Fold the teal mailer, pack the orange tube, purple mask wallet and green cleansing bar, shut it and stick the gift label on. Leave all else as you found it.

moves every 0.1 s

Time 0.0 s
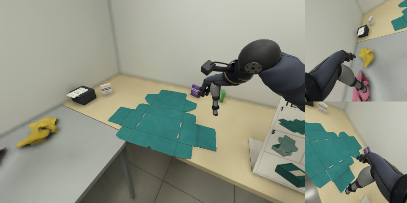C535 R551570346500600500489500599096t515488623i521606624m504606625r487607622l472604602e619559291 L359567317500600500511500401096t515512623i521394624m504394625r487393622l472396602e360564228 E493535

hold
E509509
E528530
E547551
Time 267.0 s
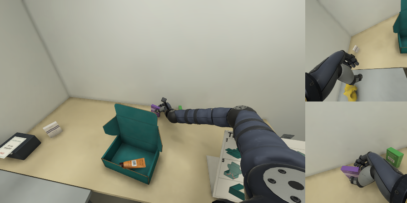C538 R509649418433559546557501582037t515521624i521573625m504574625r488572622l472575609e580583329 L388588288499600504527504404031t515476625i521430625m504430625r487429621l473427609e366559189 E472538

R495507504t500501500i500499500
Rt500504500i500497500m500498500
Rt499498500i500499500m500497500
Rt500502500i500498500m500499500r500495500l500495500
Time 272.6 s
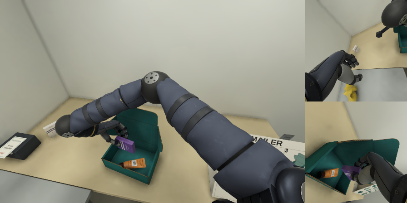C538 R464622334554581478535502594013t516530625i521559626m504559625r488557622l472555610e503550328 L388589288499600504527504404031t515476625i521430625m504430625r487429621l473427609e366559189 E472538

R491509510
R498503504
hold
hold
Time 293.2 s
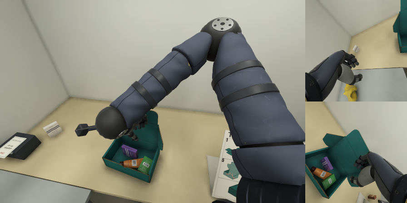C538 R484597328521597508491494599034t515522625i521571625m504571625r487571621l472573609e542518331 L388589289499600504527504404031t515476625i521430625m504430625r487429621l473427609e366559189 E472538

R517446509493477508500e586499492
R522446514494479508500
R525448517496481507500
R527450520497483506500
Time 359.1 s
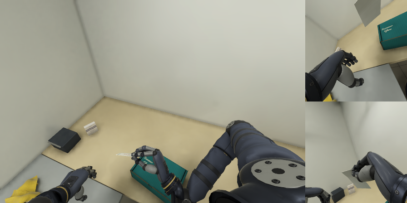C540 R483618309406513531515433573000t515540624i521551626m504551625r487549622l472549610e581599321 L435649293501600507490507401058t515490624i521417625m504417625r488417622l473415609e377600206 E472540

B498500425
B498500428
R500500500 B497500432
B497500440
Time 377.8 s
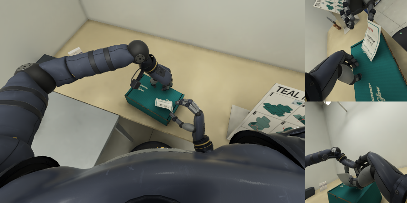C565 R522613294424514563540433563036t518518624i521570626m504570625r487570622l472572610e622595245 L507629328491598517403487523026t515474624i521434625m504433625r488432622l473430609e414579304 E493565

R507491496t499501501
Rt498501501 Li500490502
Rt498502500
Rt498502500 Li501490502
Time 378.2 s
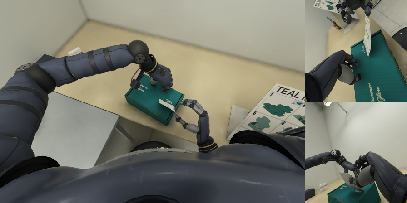C565 R524609292424513563540433563036t516519625i521570626m504570625r487570622l472572610e624592244 L507629328491598517403487523026t515474624i521434625m504433625r488432622l473430609e414579304 E493565

Li501489502
Rt499502500
hold
R501501502 L499507501
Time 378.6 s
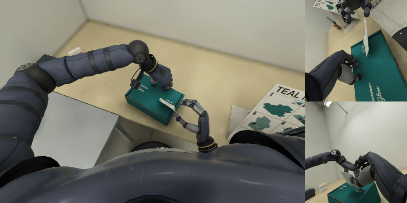C565 R524609292424513563540433563034t515521625i521570626m504570625r487570622l472572610e624592244 L507629328491598517403487523026t515474624i521434625m504433625r488432622l473430609e414579304 E493565

hold
Li501489502
Li500488502
hold
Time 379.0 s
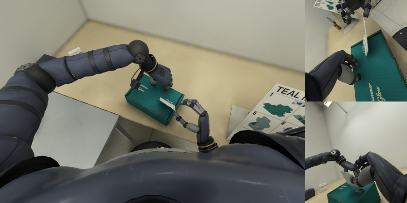C565 R524609292424513563540433563033t515522625i521570626m504570625r487570622l472572610e624592244 L507629328491598517403487522026t515474624i521434625m504433625r488432622l473430609e414579304 E493565

R500500501 L499502502
Rt499499500 L497495504
L497486506500499501500
Rt499499499 L496478505500499500500i501500500e496485504
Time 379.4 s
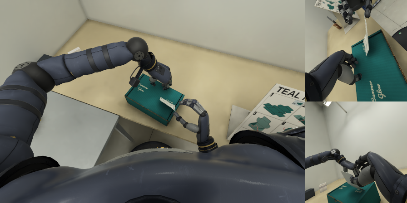C565 R524609292424513563540433563034t514521625i521570626m504570625r487570622l472572610e624592244 L506626329490598517403486522031t515474624i521423627m504433625r488432622l473430609e414577304 E493565

L494475503498497498500t500497500i500509499m500501500r500501500
L491479500495494495500t501492498i500513497m500502499
L489483498493491493500t500497500i499508499m500501500
Rt501500500 L488486496492489492500t500502500
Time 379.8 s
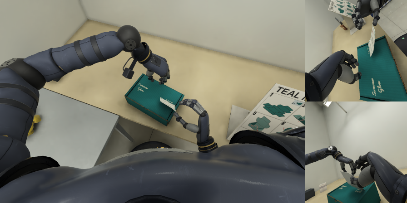C565 R524609292424513563540433563034t514521624i521570626m504570625r487570622l472572610e624592244 L503617329495599510401494515020t516469623i521434625m504434625r488433622l473430609e408574303 E493565

L488487495491488491500
L488487494491487490500
Rt501501501 L488488493491487490500
L488488493491488490500
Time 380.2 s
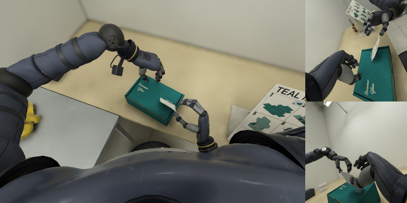C565 R524609292424513563540433563034t515520624i521570626m504570625r487570622l472572610e624592244 L499612327507600499400507498024t515473624i521433626m504434625r488433622l473430609e399577296 E493565

L490489493490488490500
L492490492490488490500
L495492489491488491500
L497494487491488491500
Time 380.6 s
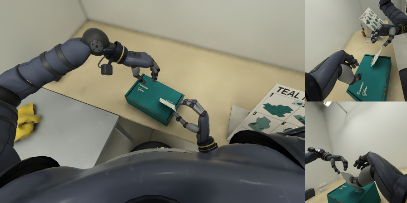C565 R524609292424513563540433563033t515521625i521570626m504570625r487570622l472572610e624592244 L495607323523596487404520478025t515473624i521433626m504434625r488433622l473430609e391579289 E493565

L499495485491488490500
Rt499500500 L501495484491487490500
L502496483490487490500
L503497483490488490500
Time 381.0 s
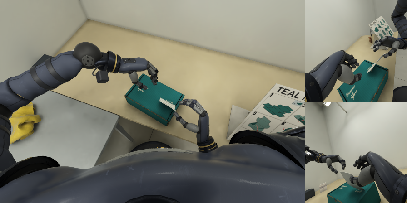C565 R524609292424513563540433563033t515521625i521570626m504570625r487570622l472572610e624592244 L496604316540590480414529457025t515473624i521433626m504434625r488433622l473430609e385583280 E493565

Rt500499500 L503497483491488490500
L503497483491488491500e489505481
L503497482491488491500
L503497482491488490500
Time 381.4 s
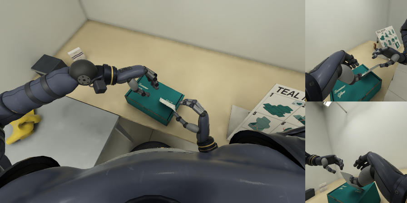C565 R524610292424513563540433563034t515521625i521570626m504570625r487570622l472572610e624592244 L498603308556580477428533439025t515473624i521433626m504434625r488433622l473430609e381586272 E493565

L503497485492489491500
L502498488494492494500
L501499493496495496500
Rt500500499 L501499497
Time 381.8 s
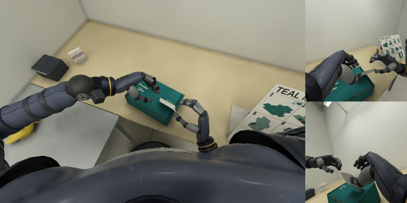C565 R524610292424513563540433563034t515521625i521570626m504570625r487570622l472572610e624592244 L499601302568570478442533425025t515473624i521433626m504434625r488433622l473430609e379590265 E493565

hold
hold
hold
hold
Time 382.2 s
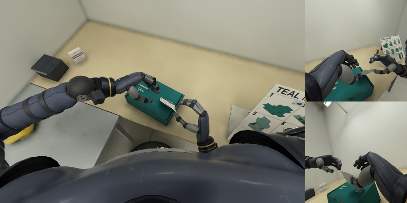C565 R524610292424513563540433563034t515521624i521570626m504570625r487570622l472572610e624592244 L499601302568570478443533425025t515473624i521433626m504434625r488433622l473430609e379591264 E493565

L505506498499500499500
L510512496
Rt500500501 L512514494499501499500
L512513495499501499500
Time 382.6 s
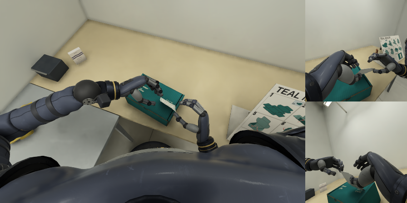C565 R524610292424513563540433563034t515521624i521570626m504570625r487570622l472572610e624592244 L503605300569568477443533425025t515473624i521433626m504434625r488433622l473430609e382594264 E493565

Rt500501501 L511512496
L510510496
L509509497
L508507497
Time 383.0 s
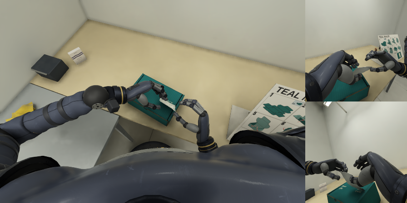C565 R524610292424513563540433563034t515521625i521570626m504570625r487570622l472572610e624592244 L507609299570568476443533425025t515473624i521433626m504434625r488433622l473430609e386599264 E493565

L504504498
hold
L500500500
Rt500499499 Lt500497500i500507499m500505500r500506500l500505500
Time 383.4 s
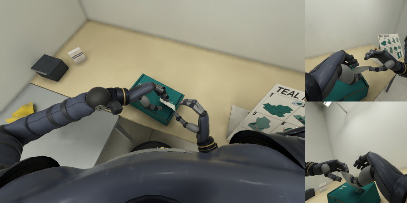C565 R524610292424513563540433563033t515521625i521570626m504570625r487570622l472572610e624592244 L509611298570568476443533425025t515473624i521433626m504434625r488433622l473430609e387601264 E493565

hold
Li500506500m500505500r500506500l500505500
Lt500497500i500504500m500505500r500506500l500505500
Lt500497500i500504500m500505500r500506500l500505500
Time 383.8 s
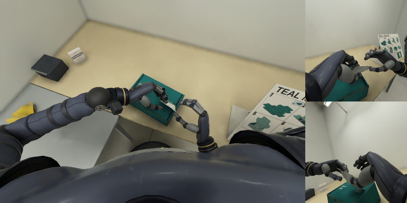C565 R524610292424513563540433563034t515521624i521570626m504570625r487570622l472572610e624592244 L509611298570568476443533425015t515470624i521441625m504440625r488440622l473436609e387601264 E493565

Li500505500m500505500r500506500l500505500
Lt500497500i500505500m500505500r500506500l500505500
Lt500496500i500505500m500505500r500505500l500505500
Rt501501501 Li500505500m500505500l500505500
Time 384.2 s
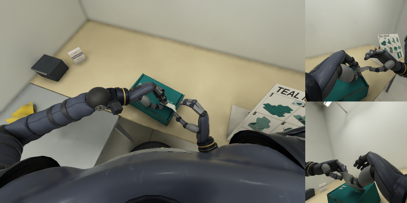C565 R524610292424513563540433563034t515520624i521570626m504570625r487570622l472572610e624592244 L509611298570568476443533425005t515466624i521446625m504446625r488447622l473442609e387601264 E493565

Lt500496500m500504500l500505500
Lt500496501
hold
Lt500495500
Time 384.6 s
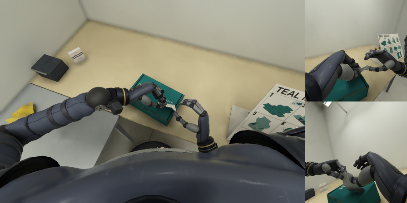C565 R524610292424513563540433563033t516521625i521570626m504570625r487570622l472572610e624592244 L509611298570568476443533425000t515463625i521449626m504449626r488449622l473447609e387601264 E493565

Lt500496499i500503499m500501499r500504500l500503500
Rt499500500 Lt500492497i500505498m500503499l500504500
Lt501489496i500508497m500504498
Lt501487495i499508497r500502499
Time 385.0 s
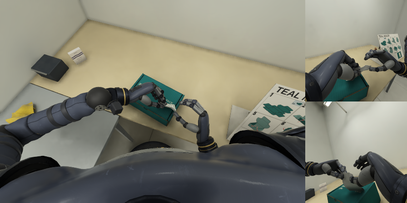C565 R524610292424513563540433563033t515522625i521570626m504570625r487570622l472572610e624592244 L509611298570568476443533425000t515462625i521449626m504450625r487452622l473451609e387601264 E493565

Rt499499500 Li499508497r500502499
hold
Rt500499499
Rt500499499
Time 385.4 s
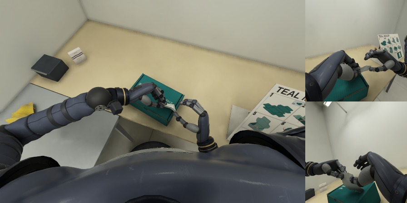C565 R524610292424513563540433563034t515521625i521570626m504570625r487570622l472572610e624592244 L509611298570568476443533425000t516461624i521449626m504451625r487453622l473451609e387601264 E493565

L499499502i499509497
L498498505
L497497507
Rt499500500 L497496508
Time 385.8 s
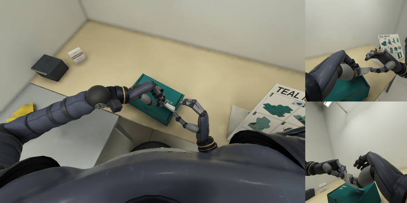C565 R524609292424513563540433563035t516520624i521570626m504570625r487570622l472572610e624593244 L508610300570568476443533425000t516461624i521450626m504451625r487453622l473451609e387600265 E493565

L495494510
L493492512
Rt497500500 L491490514t497487495i500507497
Rt499503500 L492490511
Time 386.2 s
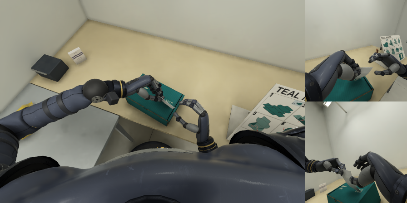C565 R524610292424513563540433563034t515520624i521570626m504570625r487570622l472572610e624592244 L506607304570568476443533425000t517461624i521450625m504451625r487453622l473451609e385596267 E493565

Rt500503500 L495493508
hold
Lt497489496i498508497
hold
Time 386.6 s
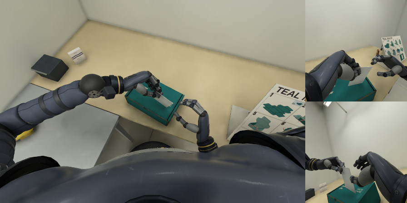C565 R524610292424513563540433563032t515523624i521570626m504570625r487570622l472572610e624592244 L505605306570568476443533425000t517461624i522450625m504451625r487453622l473451609e384594269 E493565

hold
R500498500 L500498500
R500494500e500494502 L500494500e499492501
R500488500e500487501 L500487500e499485501
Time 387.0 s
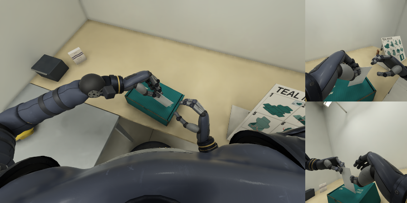C565 R524609292424513563540433563032t515523624i521570626m504570625r487570622l472572610e624592244 L505605306570568476443533425000t516461624i520450626m504451625r487453622l473451609e384594269 E493565

R500481500e500481500 L500481500e499480500
R500476500e501478500 L500477499e499478500
R500473500e501476501 L500474500e499477501
R500475500e501477500 L500475500e499477501
